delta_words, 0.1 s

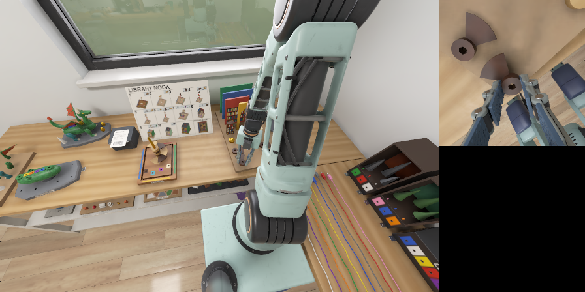R 117 630 355, -5 99 -16, 95 0 -31, 29. Base. Head -10 55. Camera 1480, 0 82 57, 100 0 0

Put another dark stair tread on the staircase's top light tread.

R left 35 up 35 away 7 tipnear 1 ccw 7 close 9 B500500500
